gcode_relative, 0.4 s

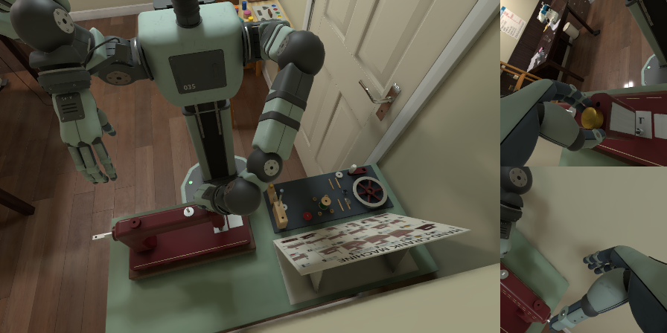R 438 -186 478, 0 0 -100, 100 0 0, 81, tips 13 -10 103, 18 89 104, 3 90 105, -11 90 102. L 473 -35 241, 1 -1 -100, 70 72 0, 36, tips 13 -15 104, 20 -64 105, 5 -64 106, -9 -34 51. Base. Camera 750 -7 849, -52 13 -85, 24 97 0

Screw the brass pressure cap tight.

T2 G91 G1 X-0.4 Y0.3 Z9.2 A0.0 B0.0 C0.0 S36.8
T2 M100 (ring) 0.0 0.2 1.6
